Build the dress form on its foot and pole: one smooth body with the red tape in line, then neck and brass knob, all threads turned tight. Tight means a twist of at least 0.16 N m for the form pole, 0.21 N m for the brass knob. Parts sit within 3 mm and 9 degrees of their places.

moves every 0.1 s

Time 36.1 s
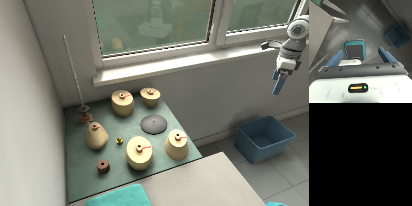C538 R622611416500600500542500591110e687543350

hold
R497501493500498501500
R491502482501495503460
R486503471502492504460
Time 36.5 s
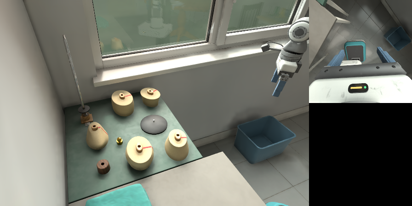C538 R619612411498600501538500593097e688543348

R483504465502489505460
R480505460502488506460
R478506456501487507460
R477506453501486508466
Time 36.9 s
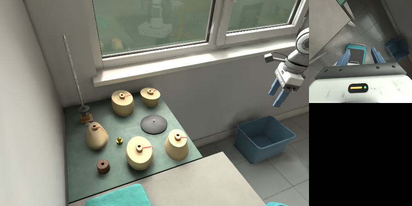C538 R610614393488599502520500598061e693542342

R477506453501486508500
R477505452500486508500
R476505452499486508500
R476505452499486508500
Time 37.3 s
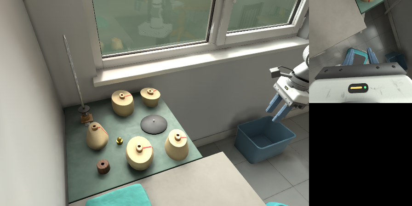C538 R601616376478598500502500600040e698541338

R477506451499486508500
R477506451499486508500
R477505452498486508500
R478505454498487507500
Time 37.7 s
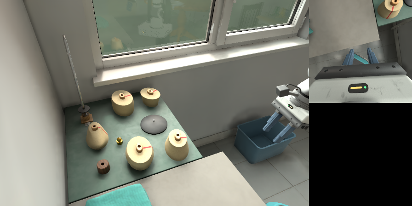C538 R590619352467594493479500598040e698541338

R479505456498488506500
R482504462498489506500
R485503469498491505500
R490502479498494503500
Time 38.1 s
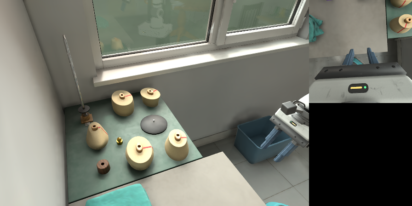C538 R583621337462591486465500594040e695542338

R493501487499497502500
R497501494499498501500
hold
R500500500500500500500
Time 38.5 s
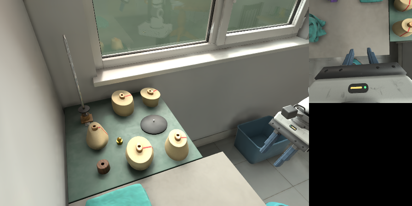C538 R581621335461591484463500593040e694542338

hold
hold
hold
B500500495
B500500484
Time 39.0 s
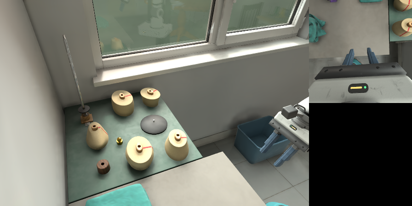C538 R582621335461591485463500593040e694542338

B500500465
R500500501 B500500445
R500500502 B500500427
B499500414
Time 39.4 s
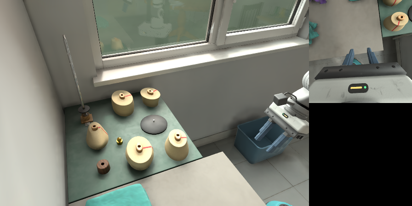C538 R583621350459591489474500596040e694542340

R500500501 B499499405
B499499401
R500500501 B500498403
B500498412
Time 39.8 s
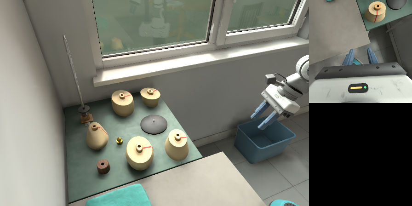C538 R589621374458591497493500600040e696542343

B500497425
B500497443
R500500499
R500500498 B503496478
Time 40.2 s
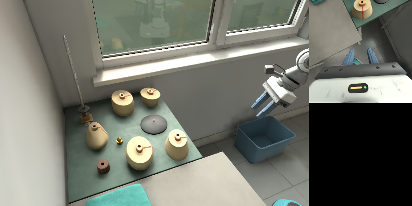C538 R594621387458591501503500600040e697542344

R499500499 B508496487
B514496493
B520496499
B525497504
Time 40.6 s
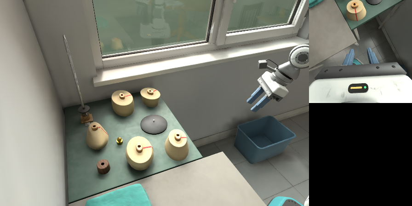C538 R591621397458591503507500600040e694542350

B530497510
B535498512
B539498512
B543499512
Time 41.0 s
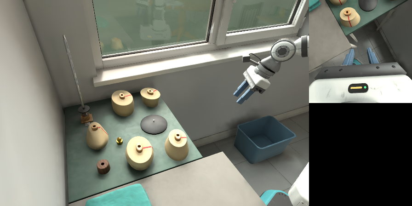C538 R581621409458591503507500600040e685542361

B547499512
B550500512
B553500513
B555501513
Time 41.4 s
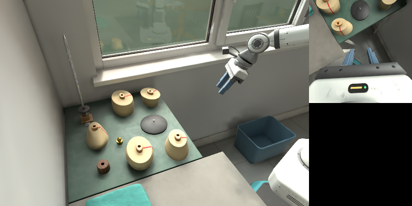C538 R569621424458591503507500600040e671542378

B556501513
B557502513
R500500499 B557502513
B556503512
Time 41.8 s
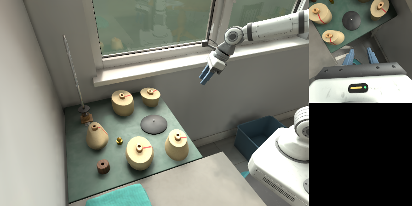C538 R551621445458591503507500600040e656542397

B555503512
B554504510
B552504507
B549504504
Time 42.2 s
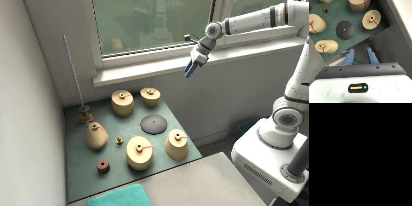C538 R537621458458591502505500600040e641542414

B545504502
B540504499
B536504496
B531504493
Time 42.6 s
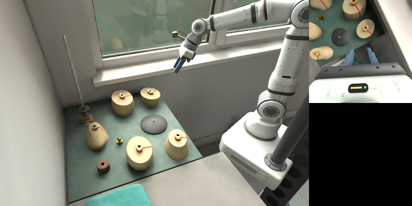C538 R524621471458591501503500600040e629542427

B526504492
B520504491
B515504491
B509504491
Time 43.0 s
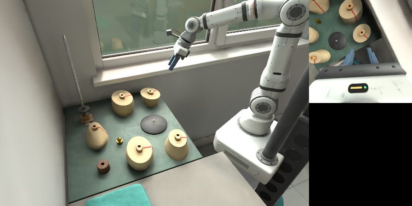C538 R518621477458591501503500600040e623542434

hold
hold
hold
hold
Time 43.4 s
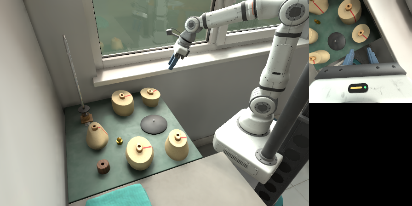C538 R519621478458591502504500600040e622542435

B500500500
R500497500
R500492500e500492500
R500485500e500484500
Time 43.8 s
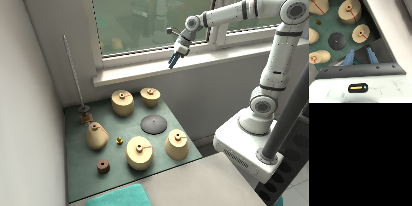C538 R519620477458591502504500600040e623541435

R500479500e500479500
R500475500e501479499
R500475500e501479499
R500478500e501479500
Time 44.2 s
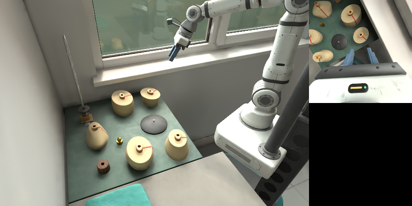C538 R519608478458591502504500600040e623532435

R500479500e500479500
R500480500e500479500
R500480500e500479500
R500479500e500479500
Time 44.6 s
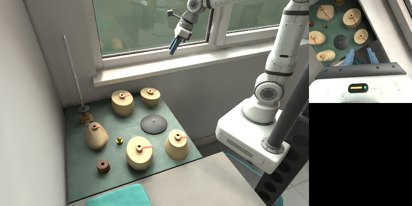C538 R519599478458591502504500600040e623523435

R500478500e500479500
R500479500e500479500
R500480500e500479500
R500481500e500479500
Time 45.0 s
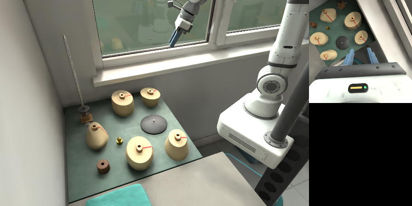C538 R519590478458591502504500600040e623514435

R500485500e499479501
R500491500e499486501
hold
hold
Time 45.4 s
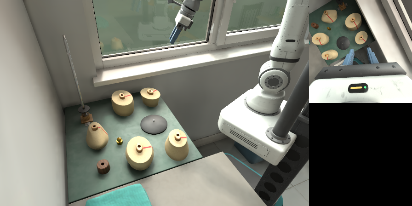C538 R519587478458591502504500600040e622508435

hold
hold
hold
R489506496500499501500
R476513491500499502495
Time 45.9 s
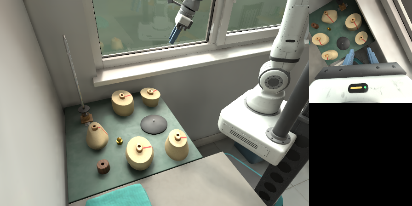C538 R517588477457590501503500600040e621508435

R465519488500499502500
R459521486500498502500
R455523485500498503500
R453525484500498504500
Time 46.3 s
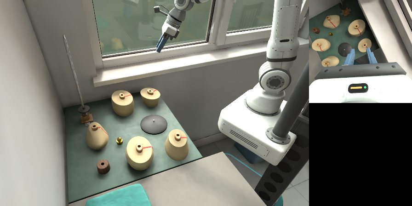C538 R500597471455589501501500600035e607510440

R452525483500498504500
R452525482500498504500
R451526482500498504500
R451526483500498504500
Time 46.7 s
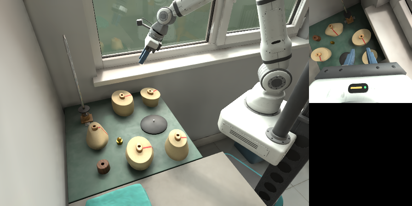C538 R479608464450587499498500600035e589516443

R451525483500499504500
R452525483499499504500
R452526482499498504500
R452526483500498505500
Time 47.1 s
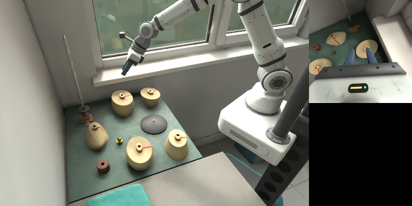C538 R461618458447585498496500600035e571526443

R451526483500499505500
R452526483500499505500
R452526483500498505500
R452526484500498505500
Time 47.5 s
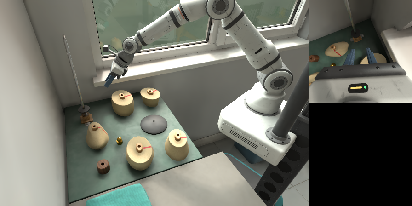C538 R438631450441581497494500600035e554540441

R454526485499499505500
R458525486499499504500
R466521489500499504500
R474516493500499504500
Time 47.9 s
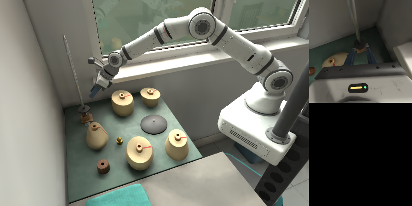C538 R420642444437577495492500600035e541557439

R483510496
R490506498
R496503499
hold
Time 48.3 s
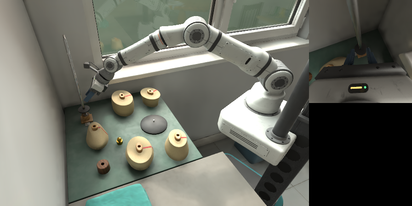C538 R415646443435576495491500600035e538563439

hold
R495506499
R489513499500500501490
R485518498
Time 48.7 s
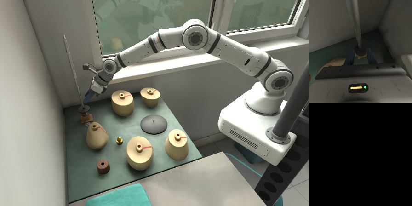C538 R413647443435576495491500600035e536567439

R484518498
R486516498
R488514499
R492508499
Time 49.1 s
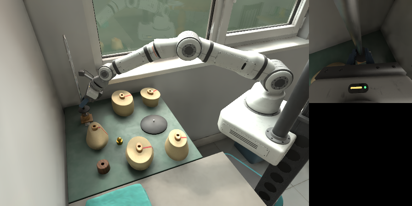C538 R407655442435575495491500600025e532578439

R495504499
R498501500
hold
R500500500500500500475
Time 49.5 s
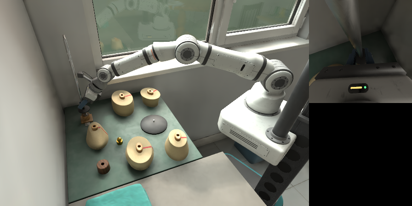C538 R405657442434575495491500600025e531581439

hold
hold
hold
hold
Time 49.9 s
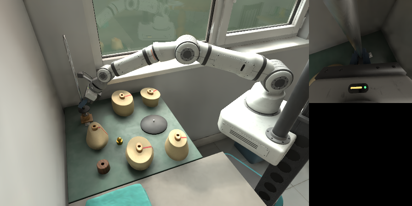C538 R405657442435575495491500600012e531581439

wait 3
R500490500
R501480500
R503471500500498500500
R507469499500496500500
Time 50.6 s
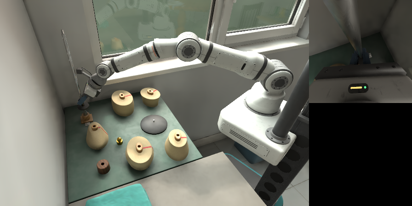C538 R405650442435575494490500600012e532577439

R513471498500493500500
R521474496500489500500
R530480495500486500500
R538486494499483500500
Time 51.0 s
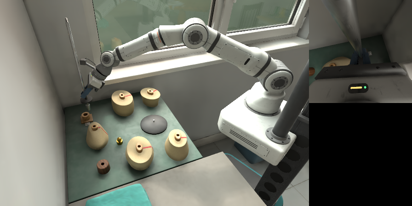C538 R412641441436575486478499598012e538563441

R545492493499481499500
R550496492500480499500
R552500492500481499500
R554503492500481499500
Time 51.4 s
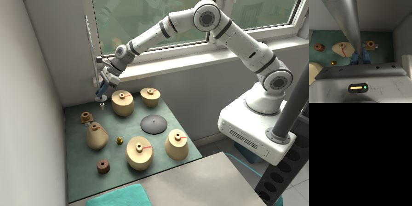C538 R434638437443575467450499587012e548548444

R555505493500480499500
R557506493499480499500
R558506493499480499500
R558507493500480499500
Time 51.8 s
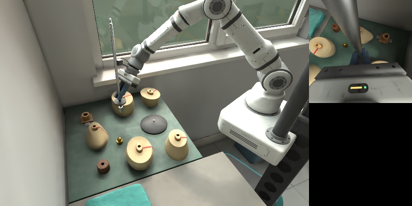C538 R455640434453575454430500571012e556539447

R558508493500480499500
R558509494500481499500
R555510494500481499500
R551510494500482499500
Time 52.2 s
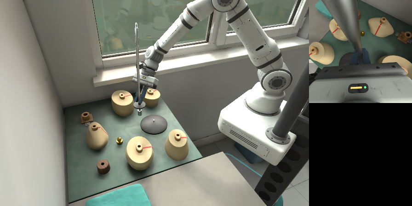C538 R479643431467575443413499549012e563533448

R542509496500484499500
R532507497500487499500
R521506498500491499500
R512504499499494499500
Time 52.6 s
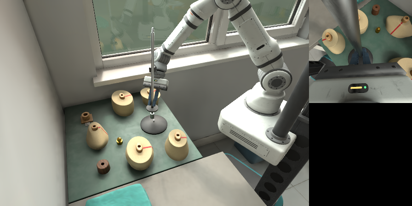C538 R496647429481575437404499529012e565531449

R506502500
R502500500500499500500
hold
R500499500
